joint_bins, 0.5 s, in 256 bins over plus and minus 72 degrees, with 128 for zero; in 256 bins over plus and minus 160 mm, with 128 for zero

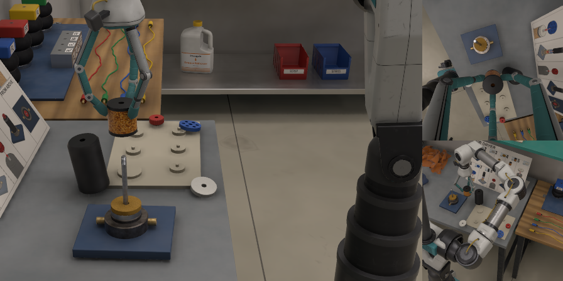R joints 113 7 -97 83 -72 88 -66, 485 130 181, 0 -1 -100, 76 -65 0, 40, tips 0 -26 198, 23 14 199, -23 14 199. Torso joints 280. Base. Camera 250 1069 606, 8 -89 -45, -99 -10 2

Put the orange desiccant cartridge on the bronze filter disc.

132 115 130 118 132 130 131 37 128 128 128 127 128 127 128 128 128 128 128 128 128
